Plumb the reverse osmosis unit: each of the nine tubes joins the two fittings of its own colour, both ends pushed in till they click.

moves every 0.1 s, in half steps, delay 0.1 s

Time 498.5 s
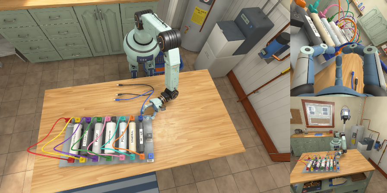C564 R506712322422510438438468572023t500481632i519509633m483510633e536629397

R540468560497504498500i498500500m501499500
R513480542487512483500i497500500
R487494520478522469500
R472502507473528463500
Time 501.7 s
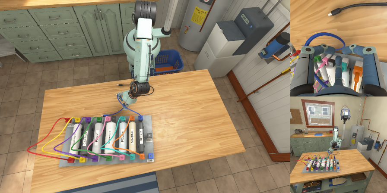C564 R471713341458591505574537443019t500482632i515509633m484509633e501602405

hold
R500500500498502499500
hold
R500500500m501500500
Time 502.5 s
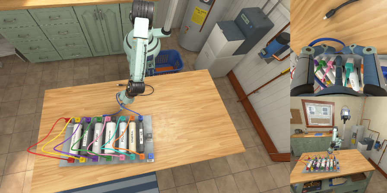C564 R468715341464593505563529428019t500483632i515509633m485509633e498602406

R475516507481552486500m499499500
R475516507482552484500
R478516506482554484500
R475514507484554485500m498499500
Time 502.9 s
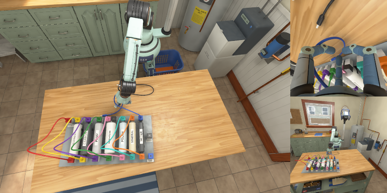C564 R464719342476597504530511405019t500482632i515509633m486510633e492602406

R475514507484552485500
R481512506485542486500m498499500
R489508504492528491500
R496504502496516495500
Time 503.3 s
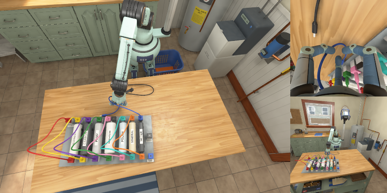C564 R461721343484599501502501400020t500482632i515509633m484508633e488602406

R497502500497508498500
hold
Rm500501500
R500502500
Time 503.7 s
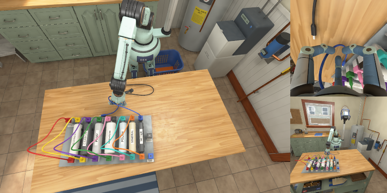C564 R460721343486599500497499400020t500482632i515509633m484508633e487602407

hold
hold
hold
R513496510
R529490519
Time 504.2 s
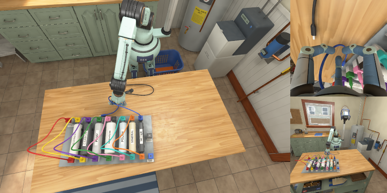C564 R460722343486599500497499400020t500482632i515509633m484509633e487602407

R543486527
R549480531m501500500
R544466528
R536450522
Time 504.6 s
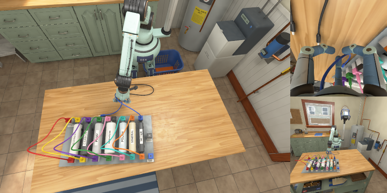C564 R468719348486599500497499400020t500482632i515509633m484509633e491597411

R525438513
R512432507
R508428503
R508426503
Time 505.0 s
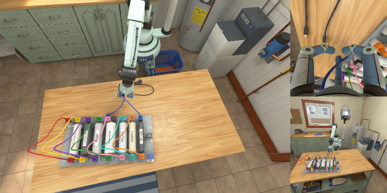C564 R474706352486599499497499400020t500482632i515509633m485509633e495589419

R508424503
R506426502
R504442501
R503462502m499500500
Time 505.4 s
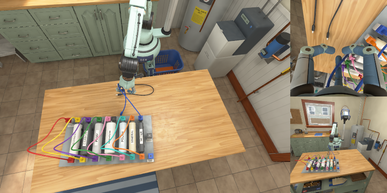C564 R476690352486599500497500400019t500482632i515509633m485509633e497583426

R502478501
R499488502498502499500
hold
R496496502
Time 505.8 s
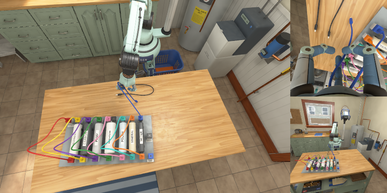C564 R477684352486599501497500400019t500482632i515509633m485508632e497581428

Rm498501500
hold
Rm498501501
hold
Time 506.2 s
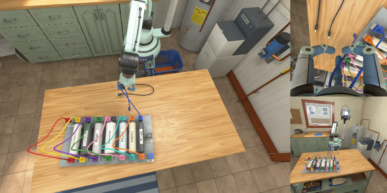C564 R476684352486599501497501400020t500482632i515509633m485509632e497581428

hold
hold
hold
hold
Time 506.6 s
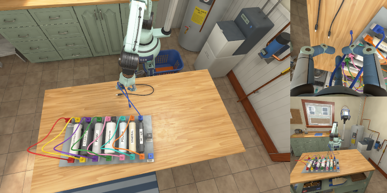C564 R476684352486599501497501400020t500482632i515509633m484509633e497581428

hold
hold
hold
hold
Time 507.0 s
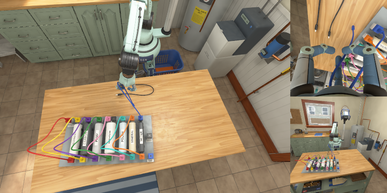C564 R476684352486599501497501400020t500482632i515509633m484509633e497581428

hold
hold
Rm499501500
hold
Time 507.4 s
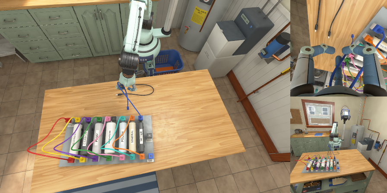C564 R476684352486599501497501400020t500482632i515509633m484509633e497581428

hold
hold
Rm499500500
hold
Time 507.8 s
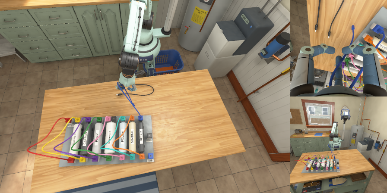C564 R476684352486599501497501400020t500482632i515509633m484509633e497581428

hold
hold
hold
hold
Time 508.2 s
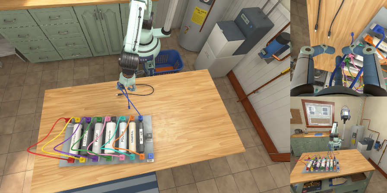C564 R476684352486599501497501400020t500482632i515509633m484509632e497581428

hold
hold
hold
hold
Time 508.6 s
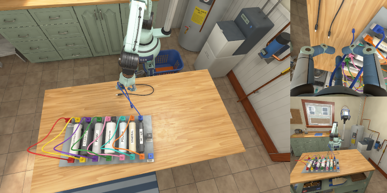C564 R476684352486599501497501400020t500482632i515509633m484509632e497581428

hold
hold
Rm499500500
hold
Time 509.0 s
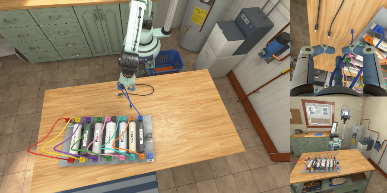C564 R476684352486599501497501400020t500482632i515509633m484509632e497581428

hold
hold
Rm499500501
hold
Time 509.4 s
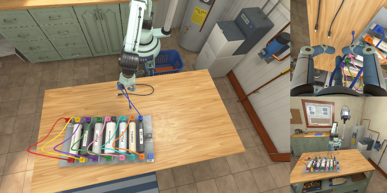C564 R476684352486599501497501400020t500482632i515509633m484509632e497581428

hold
hold
hold
hold
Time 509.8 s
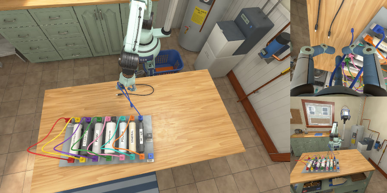C564 R476684352486599501497501400020t500482632i515509633m484509633e497581428

hold
hold
hold
Rm499500500
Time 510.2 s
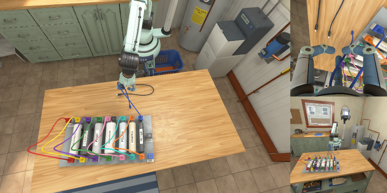C564 R476684352486599501497501400020t500482632i515509633m484509633e497581428

hold
hold
hold
hold
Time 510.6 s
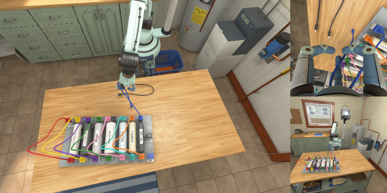C564 R476684352486599501497501400020t500482632i515509633m484509633e497581428

Rm499500499
hold
hold
hold
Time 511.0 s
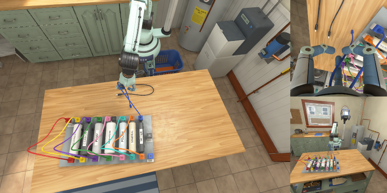C564 R476684352486599501497501400020t500482632i515509633m485509632e497581428

Rm499500501
hold
hold
Rm499501501
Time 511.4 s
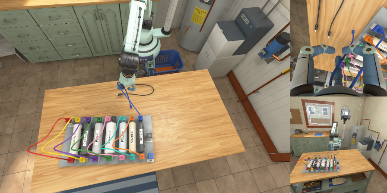C564 R476684352486599501497501400020t500482632i515509633m484509632e497581428

hold
hold
hold
hold
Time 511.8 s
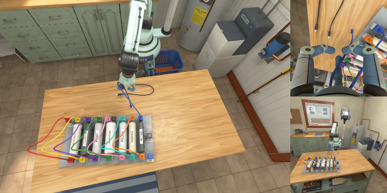C564 R476684352486599501497501400020t500482632i515509633m484509633e497581428

hold
Rm499500500
R498500499
R502504497
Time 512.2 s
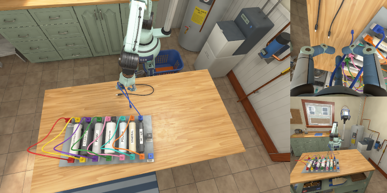C564 R476684352486599501497501400020t500482632i515509633m484509633e497581428

R505508494
R503510492
R502508494
R502504497
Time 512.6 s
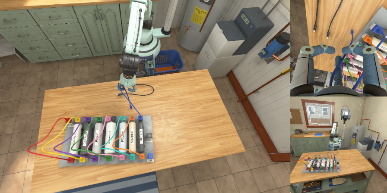C564 R477686351486599500497500400020t500482632i515509633m484509633e497582427

hold
hold
Rm500500499
Rm501500499
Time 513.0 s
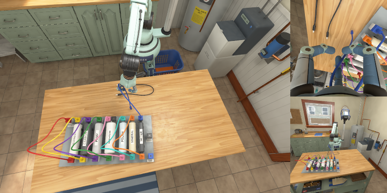C564 R478686351486599500497500400020t500482632i515509633m484509633e498582427

hold
hold
hold
hold
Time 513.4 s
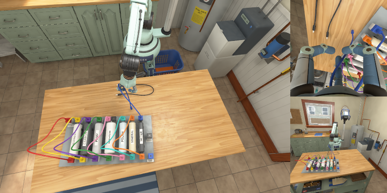C564 R477686351486599500497500400020t500482632i515509633m484509632e497582427

hold
hold
hold
hold
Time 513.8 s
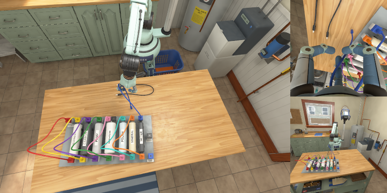C564 R477686351486599500497500400020t500482632i515509633m484509632e497582427

hold
hold
R502500501t500501500i499499499m501500500
R508500506t500505500i495497500m504498500
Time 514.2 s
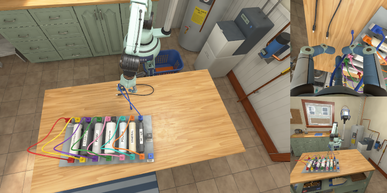C564 R477686351486599500497500400020t500482632i515509633m484509632e497582427

R516500515
R526500522t500505500m504497500
R533500527t500504500i495497500m504497500
R537502527t500504500i495497500m504497500
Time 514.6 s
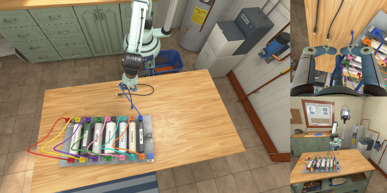C564 R481686353486599500497499400010t500487632i511506633m488507633e499581429

R538504526t500504500i495497500m505498500
R542506524t500504500i495497499m505498500
R548508526t500505500i495497499m505498500
R558512526t500505500i495497499m505497499
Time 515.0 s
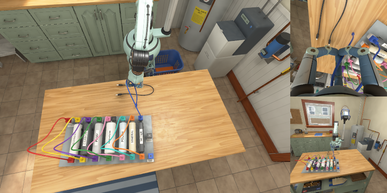C564 R489687359486599500497499400000t500491633i506504633m492504633e502578433

R567516524t500506500i494496499m506497499
R568520523t500507499m507496498
R569522518t500504497i495497496m505497496
R568526516t500507494i491494492m509495493
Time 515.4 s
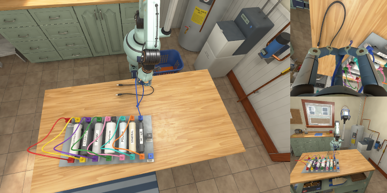C564 R505691365486599500497499400000t500494636i506504637m493504636e508577435

R568532513t500509493i488492490m511493491
R565536506t500510494i487492490m512493491
R563538502t500510494
R561542498
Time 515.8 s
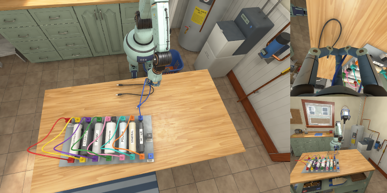C564 R519698368486599500497499400000t500494635i505504636m494504635e514580431

R561544495500500500500
R560544492
R560542492
R558540493
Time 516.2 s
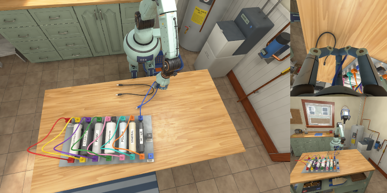C564 R533708367486599500496500400000t500495635i505504636m494504635e521586425

R554538490
R554538490
R552536491
R540526493
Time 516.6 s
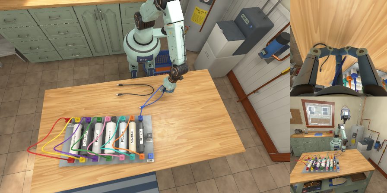C564 R545716365486599500496500400000t500495635i505504636m494504635e528593419

R526518495
R515510496
R507504498
hold
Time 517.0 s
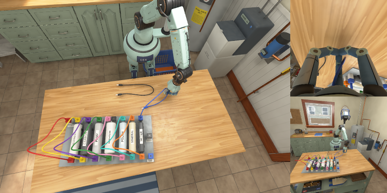C564 R550720364486599500497500400000t500495635i505504636m494504635e530595417

hold
R500500500
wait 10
Rt500496500i500499501m502498500
Rm495502503
Rt500496500i500499501m495502503
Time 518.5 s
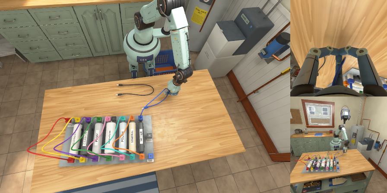C564 R550720364486599500497500400000t500493635i506504636m494504636e530595417

Rt500496500i500500501m495503503
Rm495503503
Rt500496500i500500501m495503503
Rt500496500i500500501m495503502
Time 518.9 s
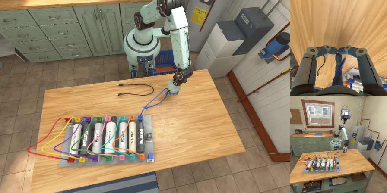C564 R550720364486599500497500400006t500488635i506504638m488507640e530595417

Rt500496501i500500502m495503503
Rt500496501i501501502m495503503
Rt500496501m495503502
Rt500495501i502501502m494503502
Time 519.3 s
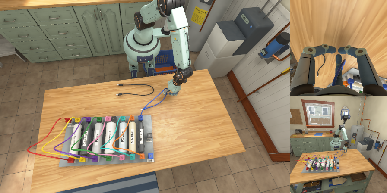C564 R550720364486599500497500400015t500483636i507504640m481511643e530595417

Rt500496502m494503502
Rt500497502i502501502m494504502
Rt500497504m494504502
Ri502501501m494504501
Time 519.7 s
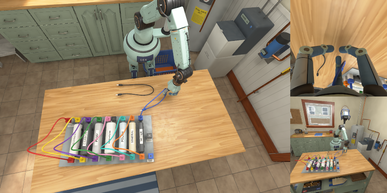C564 R550720364486599500497500400025t500478638i509505642m474514646e530595417

Rt500498503i502501502m494504501
Rt500497503m494504501
Rt500496503m494504501
Rt500496503i501501502m494503501
